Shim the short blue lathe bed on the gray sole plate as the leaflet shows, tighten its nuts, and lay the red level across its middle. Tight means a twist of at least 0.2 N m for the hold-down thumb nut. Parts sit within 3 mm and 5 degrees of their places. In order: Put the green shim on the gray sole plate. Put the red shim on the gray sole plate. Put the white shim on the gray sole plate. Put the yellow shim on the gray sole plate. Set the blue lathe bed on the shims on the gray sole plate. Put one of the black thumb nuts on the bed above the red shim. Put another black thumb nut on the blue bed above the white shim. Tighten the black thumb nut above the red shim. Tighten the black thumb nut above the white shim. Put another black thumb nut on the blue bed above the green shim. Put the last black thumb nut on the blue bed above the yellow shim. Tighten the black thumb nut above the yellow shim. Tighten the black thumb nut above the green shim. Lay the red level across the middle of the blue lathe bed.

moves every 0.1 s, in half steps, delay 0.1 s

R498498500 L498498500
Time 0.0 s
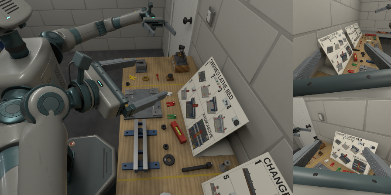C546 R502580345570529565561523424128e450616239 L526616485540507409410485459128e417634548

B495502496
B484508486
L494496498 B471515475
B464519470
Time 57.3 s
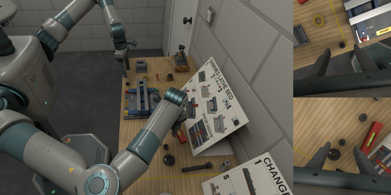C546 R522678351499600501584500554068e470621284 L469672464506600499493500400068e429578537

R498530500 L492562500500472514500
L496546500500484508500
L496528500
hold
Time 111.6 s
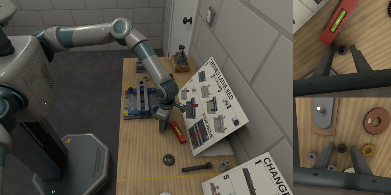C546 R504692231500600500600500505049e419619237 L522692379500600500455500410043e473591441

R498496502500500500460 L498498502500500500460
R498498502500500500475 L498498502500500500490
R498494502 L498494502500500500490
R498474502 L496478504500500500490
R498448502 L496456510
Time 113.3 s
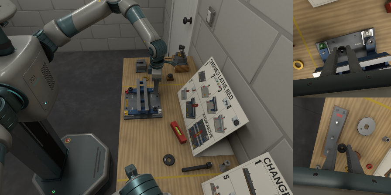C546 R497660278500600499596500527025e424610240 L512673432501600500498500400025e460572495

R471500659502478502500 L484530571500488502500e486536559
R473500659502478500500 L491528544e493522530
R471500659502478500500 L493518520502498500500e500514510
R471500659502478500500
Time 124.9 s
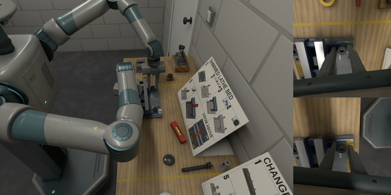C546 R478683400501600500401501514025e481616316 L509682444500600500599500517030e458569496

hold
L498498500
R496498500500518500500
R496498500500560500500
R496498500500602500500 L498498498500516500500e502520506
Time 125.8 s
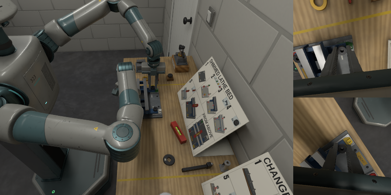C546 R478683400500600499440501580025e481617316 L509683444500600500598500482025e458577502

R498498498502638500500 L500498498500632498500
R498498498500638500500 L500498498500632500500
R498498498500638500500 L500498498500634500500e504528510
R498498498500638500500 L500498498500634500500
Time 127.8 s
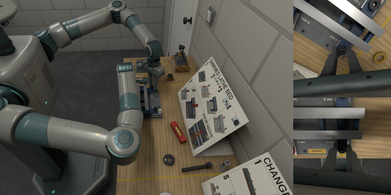C546 R478683400500600500471500404025e480625316 L509683445500600500445500583025e458595510

R496498498500636500500 L498498496500632500500
R496498498500620500500 L498498496500634500500
R496498500500580500500 L498498496500634500500
L498498498500618500500
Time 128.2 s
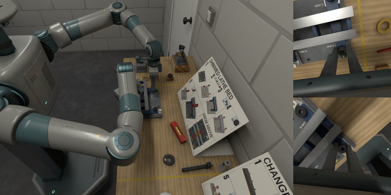C546 R478683400500600499413500451025e480627317 L510683445500600500520500598025e458597511

L498498498500576500500e504506496
hold
hold
hold
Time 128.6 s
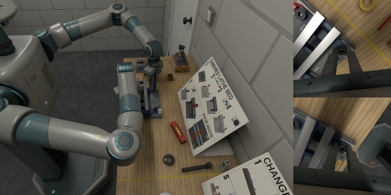C546 R478683400500600499409500459025e480627317 L509683445500600500559500581025e459597511

hold
R498498498500500500500
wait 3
R498498500500500500514 L498498498500500498515
R498498500500500500510 L498498498500500498509
hold
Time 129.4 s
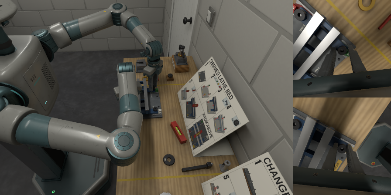C546 R478683400500600499408500460034e480627317 L509683444501600500559500581040e458597511

L498498500
hold
hold
L498498498500490500500
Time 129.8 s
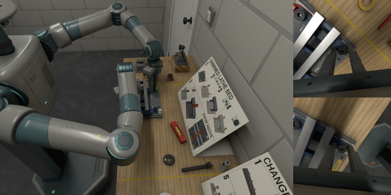C546 R478683400500600499408500460035e480627317 L509683445501600500559500581034e458597511

L498498498500452500500
R498498498500488500500e502488496 L498498498500410500500
R498498498500450500500e504466494 L498498500500380500500
R498498498500406500500 L498498500500370500500
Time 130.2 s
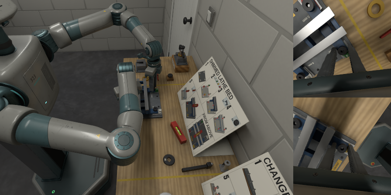C546 R478683400500600499412500452035e480625317 L509683445501600500522500598034e458597511

R496498500500376500500 L498498500500368500500e504488492
R496498500500366500500 L498498498498368500500
R498498500500364500500 L498498498498366500500
R498498498500362500500 L498498498498366500500e502490494
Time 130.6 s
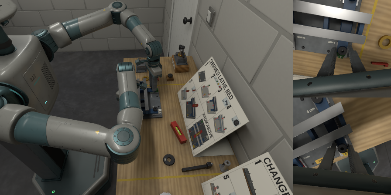C546 R478683400501600499469499405035e481621317 L509683444501600500446500584034e459595510

R498498498500362500500 L498498500500366500500
R498498498500362500500 L498498500500366500500
R498498498500364502500 L498496498500366500500e502488492
R498498500500364502500e500490500 L496498498498366500500
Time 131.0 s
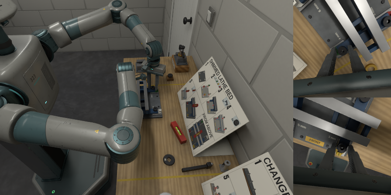C546 R478683400501600499548499412035e481620316 L509683445500600500402500521034e459592509

R498498500500362502500 L498498498498368500500
R498498500500362500500 L498498498498368500500
R498500498500362500500 L498498500500368500500
R498498498500364500500 L498496500500366500500e502488488
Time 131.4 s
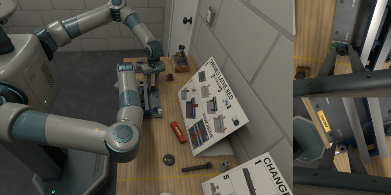C546 R478683400500600499597499475035e481618316 L509683445500600500416500445034e459590509

R498498498500364500500 L498496498500366500500
R498498498500362500500e500494498 L498498498500366500500
R498496500500362500500 L498496498500366500500
R498498500500362500500 L498498500500366500500
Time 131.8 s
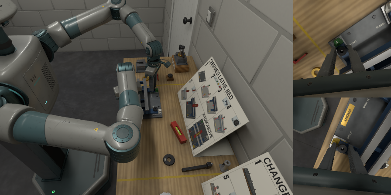C546 R478683400501600500585500553035e481617316 L509683444500600500481500402034e459586507

R498500500500364500500 L498500500500368500500
R498500498500364500500 L498498500500368500500e501482484
R498498498498364500500 L498496498500368500500
R498498498498362500500 L498496498500366500500
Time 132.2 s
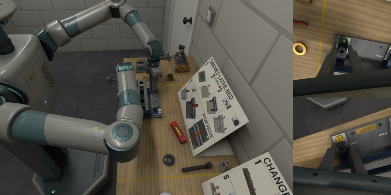C546 R478683400501600500520500598035e481616316 L509683445500600500556500417034e458583505

R498496498498362500500 L498498498500366500500
R498498500500362500500 L498498500500366500500e503478480
R498498500500364500500 L498498500500366500500
R498498500500364500500e500492500 L498496498500376500500
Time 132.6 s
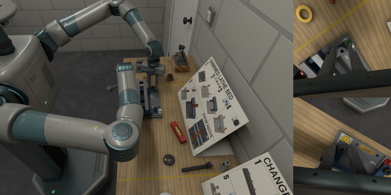C546 R478683400500600500443500582035e481615316 L509683445500600500598500482034e458578503

R498498498500362500500 L498498498500416500500
R498498498498372500500 L498498500500458500500
R498500498498412500500
hold
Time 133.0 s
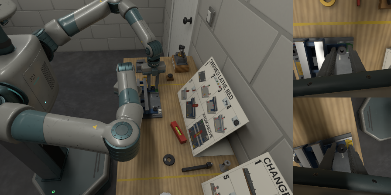C546 R477683400500600500402500522035e481614316 L509683445500600500598500519034e458576501

R498498500500488500500
hold
hold
R498498498500500500466 L498498498500500500466
hold
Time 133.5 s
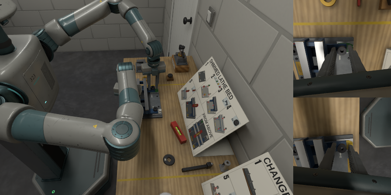C546 R477683400500600499401500516035e481614316 L509683445500600500598500519034e458576501

hold
hold
R496498500500510500500
R496498500500550500500
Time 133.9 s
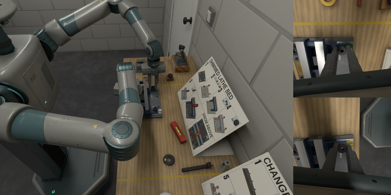C546 R478683400500600499402500517025e481614316 L509683445500600500598500519024e458576501

R496500500500592500500 L498498498500510500500
R498500500502624500500 L498498498500548500500
R498500500502634500500 L498498498500590500500
R498500500502638500500e500502498 L498498498500622500500
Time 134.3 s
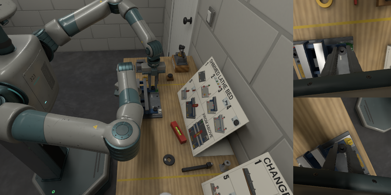C546 R478683400500600500429500571025e481615316 L509683445500600500600500497024e458577502

R498500500500638500500 L498498498500632500500e502532512
R498500500500640498500 L500498498500634498500
R498500498500638498500 L500498498500636498500
R498500498500638498500 L500498498500636498500
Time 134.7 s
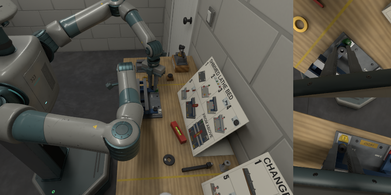C546 R478683400500600499504501600025e481614316 L509683445500600500568500427024e458582505

R498500498502636500500 L500498498500634498500e504526508
R498500498502638500500 L500498498500634498500
R498500498502638500500 L500498498500634498500
R498500498500638498500 L500498498500636498500
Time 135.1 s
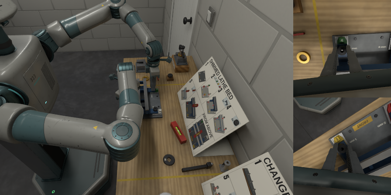C546 R478683400500600499575500566025e481616316 L509683445500600500495500400024e458586507

R498500498500638498500 L500498498500636498500e504524504
R498500498500636498500 L500498498500634498500
R496498498502636498500 L500498498500634498500
R496498498502636498500 L500498496500634498500e504516500
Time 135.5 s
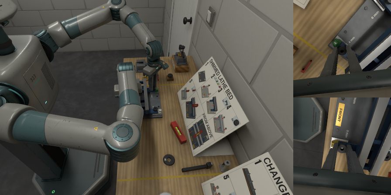C546 R478683400500600499600500491025e481617316 L509683445500600500425500434024e458589508

R496498498500638498500 L500498496500636498500
R496500498500638500500 L500498496500636498500
R496500498500638500500 L500498496500634498500
R496500498500636500500 L500498496500634498500
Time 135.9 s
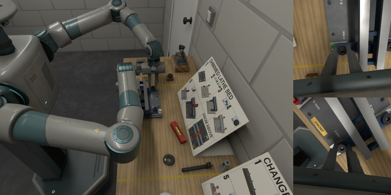C546 R478683400500600500562500421025e481619316 L509683445500600500400500508024e458592509

R496500498500636500500 L498498496500634498500e504518500
R496500498500636500500 L498498496500634498500
R496500498500638498500 L498498496500634500500
R496500498500638498500 L498498496500636500500e502514500
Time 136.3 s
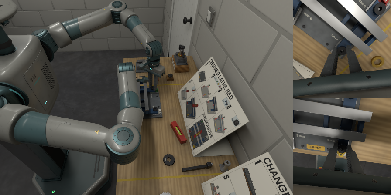C546 R478683400500600500486500401025e481621316 L509683445500600500436500577024e459594510

R496500498500638498500e500506502 L498498496500636500500
R496500498500636500500 L498498496500636500500
R496498498502626500500 L498498498500634500500
R496498498502588500500 L498498498500634500500
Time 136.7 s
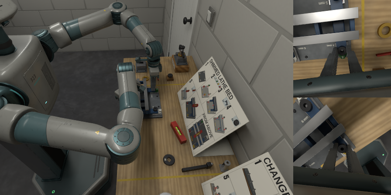C546 R478683400500600499419500442025e480622316 L509683445500600500510500599024e459596511

L498498498500624500500e502512500
L498498498500586500500
R496498498500502500500 L498498498500544500500
hold
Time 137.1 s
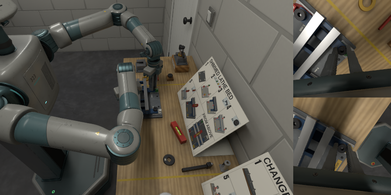C546 R478683400500600500409500459025e480623316 L509683445500600500562500578024e459597511

hold
hold
R496498498500498500515 L498498498500500500514
R496498498500498500510 L498498498500500500509
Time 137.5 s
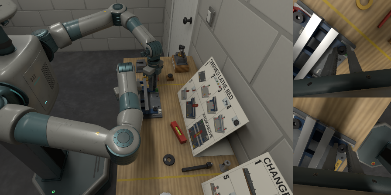C546 R478683400500600500409500459038e480623316 L509683445500600500563500577039e459598511

R498498500
hold
L498498500500490500500
L498498500500452500500
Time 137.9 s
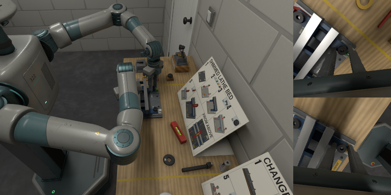C546 R478683400500600500409500459035e480623316 L509683444500600500562500578033e459598511

R498498498500490500500 L498498500500408500500
R498498498500450500500 L498498498500378500500e502490494
R498498498500408500500 L498498498500368500500
R498498498500376500500 L498498498500366500500
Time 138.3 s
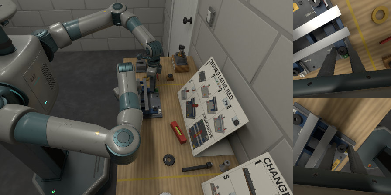C546 R478683400500600500421500438035e480622316 L509683445500600500507500600033e459596510

R498498498500366500500 L498498498500364500500
R498498498500364500500 L498498498500364500500e502490494
R498498500500364500500 L498498498500366500500
R498498500500364500500 L498496500500366500500
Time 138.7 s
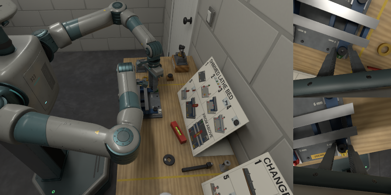C546 R478683400500600499489499401035e481621316 L509683444500600500433500574033e459594510

R498498500500364500500 L498496500500366498500
R498498500500364500500 L498496500500364498500e502490494
R498498498500362500500 L498498498498364500500
R498500498500362500500 L498498498498366500500e502486492
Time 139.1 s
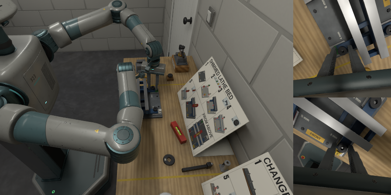C546 R478683400500600499564499423035e481620316 L509683445500600500400500503033e459592509

R498500498500362500500 L498498498498366500500
R498498498500364500500e500490500 L498498498500366500500
R498498498500364500500 L498498500500364500500
R498498500500364500500 L498498498500364500500
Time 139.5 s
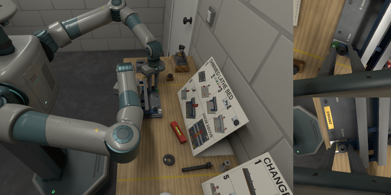C546 R478683400501600499600499494035e481618316 L509683445500600500428500431033e459589508

R498498500500364502500 L498498498500366500500e504484486
R500498500500364500500 L498498498500366500500
R500498498500364500500 L498496500500366500500
R498498498500362500500 L498498500500364500500
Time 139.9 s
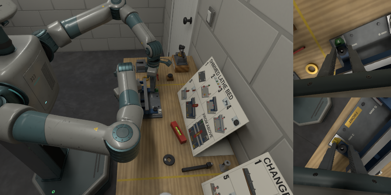C546 R478683400501600500573500568035e481617316 L509683444500600500499500400033e459586507

R498498498498362500500 L498498500500366500500e503480484
R498498500498364500500 L498498500500366500500
R498498500498364500500 L498496498500366500500
R498498498500364500500e500492502 L498498498500364500500
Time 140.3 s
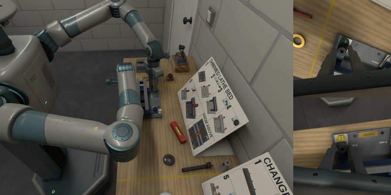C546 R478683400500600499501501600035e481616316 L509683445500600500571500430033e458582505

R498498498500362500500 L498498498500364500500
R498498498500364500500 L498498500500364500500
R498498500500364500500 L498498498500376500500e503476478
R498498500500364500500 L498496500500414500500
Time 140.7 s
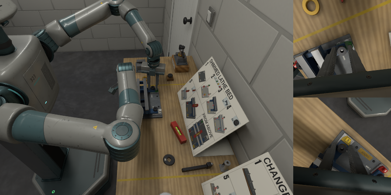C546 R478683400500600500428500570035e481615316 L509683445500600500600500502033e458578503

R498498498500374500500 L498498498
R498500498500412500500
hold
hold
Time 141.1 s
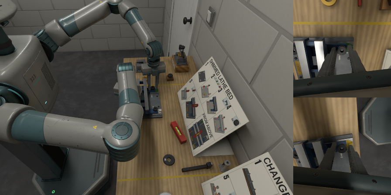C546 R478683400500600500402500519035e481614316 L509683444500600500598500520033e458577501

hold
hold
R498498498500500500466 L498498500500500500466
hold
hold
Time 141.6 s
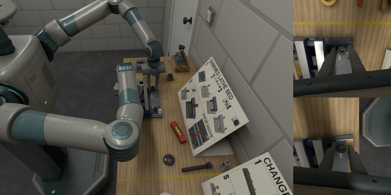C546 R478683400500600500402500518025e481614316 L509683444500600500598500520025e458577501

hold
R498498500500510500500
R498498500500548500500
R498498500500592500500 L498498500500510500500
